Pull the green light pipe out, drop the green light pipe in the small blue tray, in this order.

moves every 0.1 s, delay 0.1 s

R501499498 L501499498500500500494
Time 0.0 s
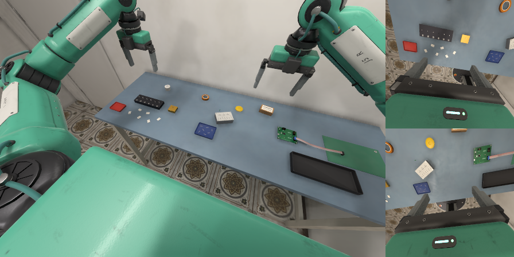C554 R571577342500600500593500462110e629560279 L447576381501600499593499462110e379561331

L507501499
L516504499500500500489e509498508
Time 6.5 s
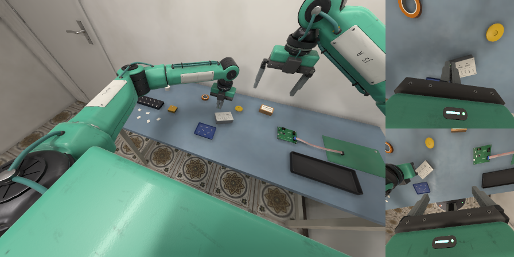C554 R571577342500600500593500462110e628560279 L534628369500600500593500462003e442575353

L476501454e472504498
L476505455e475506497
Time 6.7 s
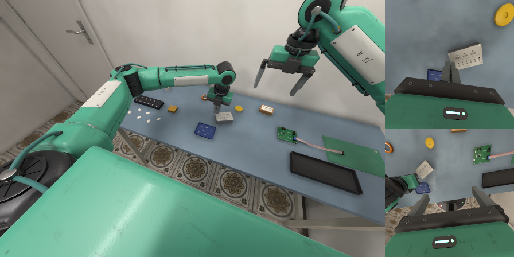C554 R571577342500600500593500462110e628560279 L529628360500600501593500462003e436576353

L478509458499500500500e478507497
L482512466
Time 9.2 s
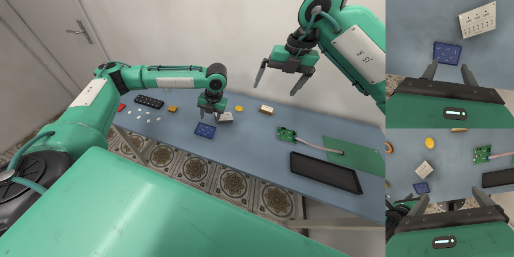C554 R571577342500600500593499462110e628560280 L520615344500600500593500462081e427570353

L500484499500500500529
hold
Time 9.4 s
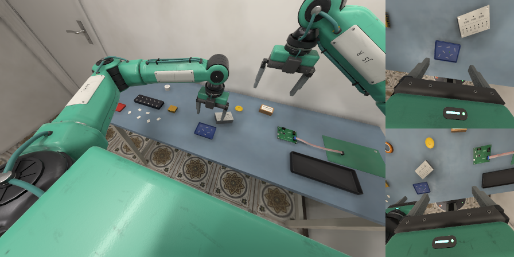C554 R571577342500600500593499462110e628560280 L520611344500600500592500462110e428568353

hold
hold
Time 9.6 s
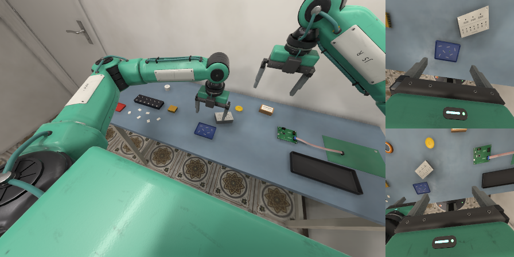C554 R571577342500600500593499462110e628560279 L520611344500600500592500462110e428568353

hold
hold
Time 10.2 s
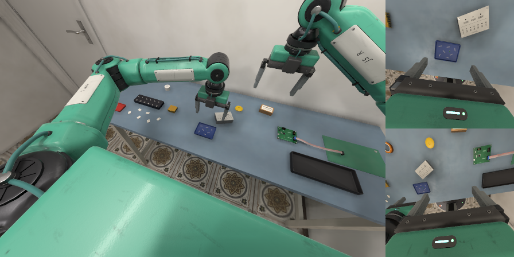C554 R571577342500600500593499462110e628560279 L520611344500600500592500462110e428568353

hold
hold
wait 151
done
